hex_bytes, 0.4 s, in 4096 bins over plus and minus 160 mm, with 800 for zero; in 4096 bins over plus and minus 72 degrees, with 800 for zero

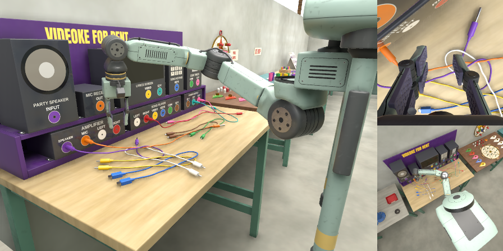R -244 254 847, -7 99 14, 91 1 41, 38. Base. Camera 369, 0 31 95, 100 -1 0

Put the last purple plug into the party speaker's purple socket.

98BAD19A77C5801961AF6800800800
